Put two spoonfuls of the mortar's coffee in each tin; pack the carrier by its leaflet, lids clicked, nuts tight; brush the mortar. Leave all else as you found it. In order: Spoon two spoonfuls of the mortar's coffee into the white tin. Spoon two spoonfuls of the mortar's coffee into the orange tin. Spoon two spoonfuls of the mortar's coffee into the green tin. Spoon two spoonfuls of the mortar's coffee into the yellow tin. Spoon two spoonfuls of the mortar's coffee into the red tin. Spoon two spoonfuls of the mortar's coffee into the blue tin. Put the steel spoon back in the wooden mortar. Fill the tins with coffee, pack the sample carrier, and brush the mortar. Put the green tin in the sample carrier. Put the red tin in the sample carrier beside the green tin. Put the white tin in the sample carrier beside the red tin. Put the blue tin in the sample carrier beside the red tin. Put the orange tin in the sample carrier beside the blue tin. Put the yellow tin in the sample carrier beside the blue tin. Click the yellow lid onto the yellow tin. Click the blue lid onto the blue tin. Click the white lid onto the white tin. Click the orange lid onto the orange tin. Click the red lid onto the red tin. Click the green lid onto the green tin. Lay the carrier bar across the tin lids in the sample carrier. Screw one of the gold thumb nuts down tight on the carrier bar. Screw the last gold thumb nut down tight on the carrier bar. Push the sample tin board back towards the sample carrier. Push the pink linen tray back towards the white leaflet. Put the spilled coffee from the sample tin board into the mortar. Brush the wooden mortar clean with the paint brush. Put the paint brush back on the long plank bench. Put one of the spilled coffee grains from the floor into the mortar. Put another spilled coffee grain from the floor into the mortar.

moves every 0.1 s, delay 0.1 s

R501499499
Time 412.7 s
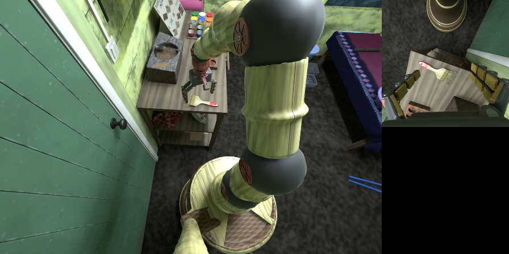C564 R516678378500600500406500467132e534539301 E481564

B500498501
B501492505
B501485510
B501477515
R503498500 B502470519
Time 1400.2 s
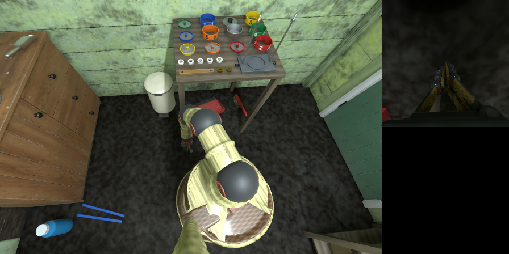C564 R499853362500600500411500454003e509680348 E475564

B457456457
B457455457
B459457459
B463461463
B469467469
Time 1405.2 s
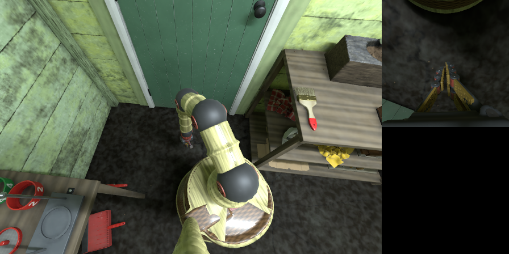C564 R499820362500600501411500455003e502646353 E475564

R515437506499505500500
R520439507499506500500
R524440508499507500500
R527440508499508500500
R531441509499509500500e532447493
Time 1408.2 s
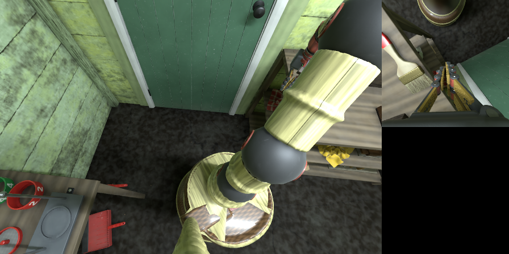C564 R625655379499600500417499556003e569541303 E475564

R554466520501506498500
R555468519502506497500
R556469518505506496500
R556470517508506494500
R557472517509505491500
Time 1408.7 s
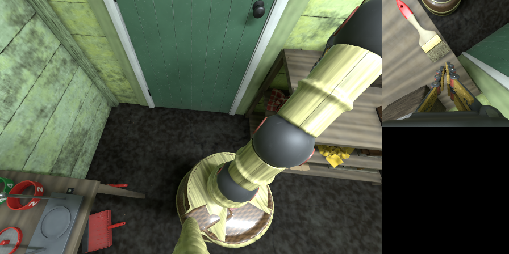C564 R652640388503600505424499564003e580546309 E475564

R558473517509505490500
R559476516510505490500
R560478515510505490500
R560480515510505490500
R561483515510505490500
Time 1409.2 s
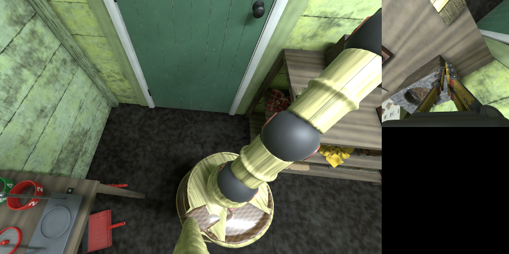C564 R687626398521595521430500572003e594554313 E475564

R562488515510504489500
R562492515510504489500
R558497515510504489500
R553502514509503489500
R538506512507502491500
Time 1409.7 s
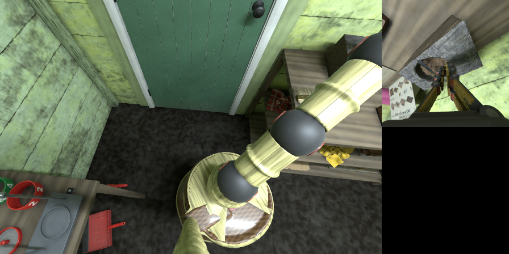C564 R716624405538587533435500576003e605565317 E475564

R523506509505501494500
R510503505
R503500501
hold
hold
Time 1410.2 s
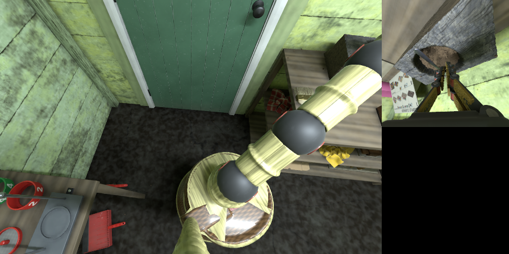C564 R725627409544582537436500577003e610572319 E475564

hold
hold
R499499497
R499498496
hold
hold
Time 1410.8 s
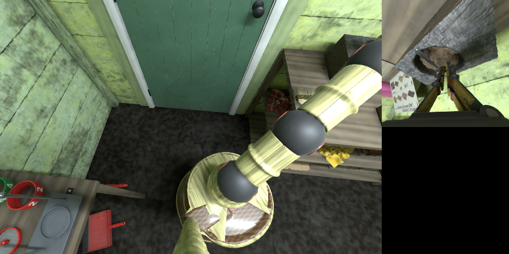C564 R725627408544582537436500577003e610572319 E475564

hold
R499499499500500500521
hold
hold
hold
hold
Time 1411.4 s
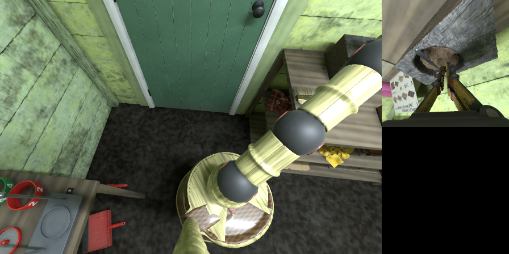C564 R725627408544582537436500577004e610572319 E475564

hold
hold
hold
hold
hold
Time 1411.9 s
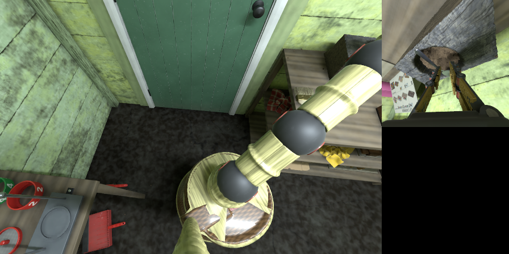C564 R725627408544582537436500577024e610572319 E475564

hold
hold
hold
R495492497
R488488496499500501500
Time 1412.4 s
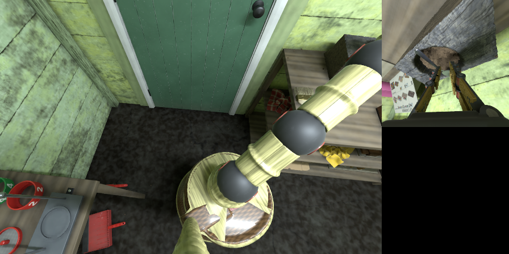C564 R724627408544582537436500577024e610571319 E475564

R471488497497498504500
R456492500495496506500
R445495503494495507500
R438498504493494507500
R436500504493494507500
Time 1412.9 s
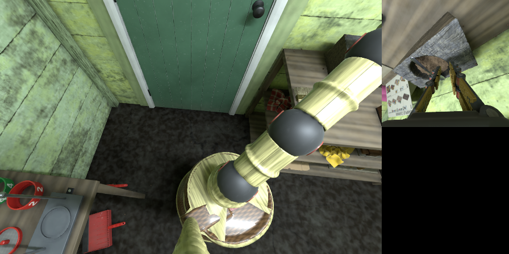C564 R704623409535588533431500573024e598560317 E475564

R436499503493494508500
R436502501492493508500
R437506500492493507500
R438512499492493507500
R438518498492493507500
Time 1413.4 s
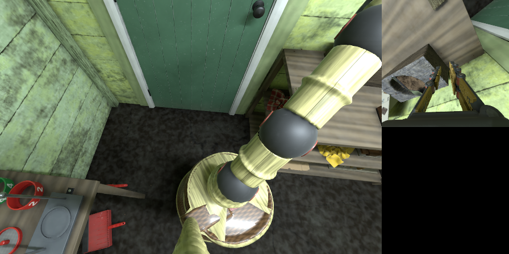C564 R670625411521595524423501564024e584551316 E475564

R440524497493493506500
R442527496493493506500
R443529494493493506500
R445532494493493506500
R447535493493493505500
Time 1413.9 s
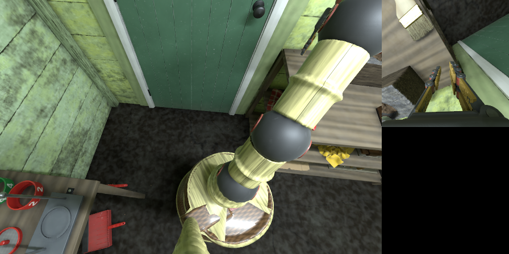C564 R639640410509599513416500554024e574547316 E475564

R448536492493493504500
R449537491494493504500
R451539490494493504500
R453541490495493503500
R453541490497493502500
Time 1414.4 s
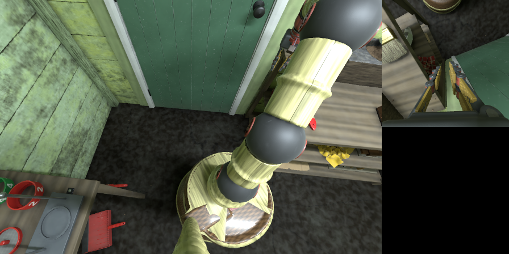C564 R611662406501600502409501542024e567549320 E475564

R452540489499493501500
R452539487500492501500
R452539487501492501500
R453540488501492501500
R454542488500492500500
